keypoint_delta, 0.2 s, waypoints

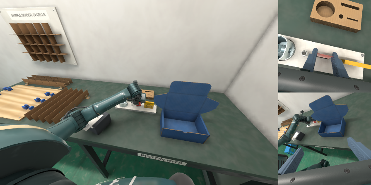R 385 168 28, -42 52 75, 90 37 25, 110. L -5 438 502, 9 84 54, 99 1 -17, 35. Base. Head 22 36. Camera 497, 0 58 81, 100 0 0

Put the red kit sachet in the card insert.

L508478510496499502505499500 B500500500
